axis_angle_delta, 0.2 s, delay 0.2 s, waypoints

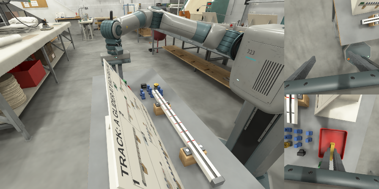R 670 -240 79, 0 0 -100, 100 5 0, 11. L 348 492 239, 0 0 -100, 0 -100 0, 128. Base. Camera 686 381 416, -18 -82 -55, -97 23 -3

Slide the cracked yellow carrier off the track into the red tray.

right position: 0.0 0.0 -2.0; rotation: -0.66 0.66 0.35 0.4; gripper: 0.0
left position: 0.0 0.0 0.0; rotation: 0.53 -0.85 0.03 0.1
base: 0.0 0.0 0.0
